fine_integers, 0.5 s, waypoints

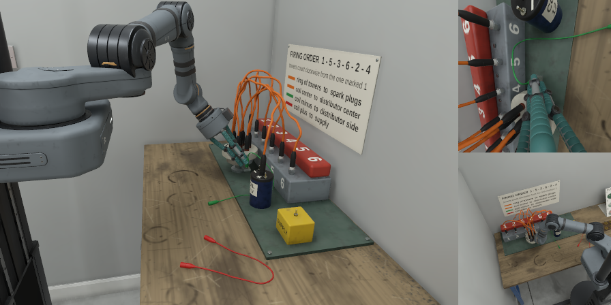R 549 344 87, 61 -21 -77, -66 -68 -33, 14. Base. Camera 237 -613 515, 24 90 -37, 97 -25 3
54915,34447,8693,-26145,12279,-10471,1433,0,0,0

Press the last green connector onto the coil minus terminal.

54440,34544,9146,-26155,12273,-10467,2933,2,-7,0
